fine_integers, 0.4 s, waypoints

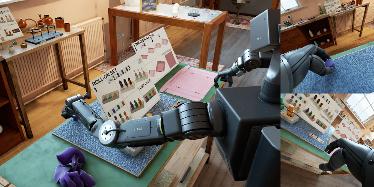R 492 -77 1071, 0 0 -100, 77 64 0, 41, tips 12 12 105, 20 66 106, 6 67 106, -8 34 55, -18 33 50. L 572 649 909, 35 -23 -91, -54 -84 0, 19, tips 13 -22 104, 20 -54 105, 6 -54 105, -8 -34 52, -18 -33 47. Base. Camera -500 443 1678, 85 -10 -52, -12 -99 0
49161,-7670,107097,-13363,-28421,44,4140,1233,1250,10478,2003,6612,10553,566,6686,10557,-814,3413,5525,-1790,3252,5000,57205,64864,90873,28358,-8361,6226,1909,1268,-2234,10437,2044,-5392,10524,563,-5415,10504,-806,-3380,5211,-1758,-3314,4737,0,0,0

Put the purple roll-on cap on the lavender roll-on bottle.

49142,-7666,107110,-13365,-28422,41,4159,1248,1253,10477,2001,6630,10555,563,6694,10554,-816,3413,5485,-1771,3254,5003,52156,67187,95346,27720,-9698,6192,435,1365,-3718,10040,1924,-4565,10258,518,-4754,10255,-803,-3377,4985,-1703,-3314,4518,-3,0,3
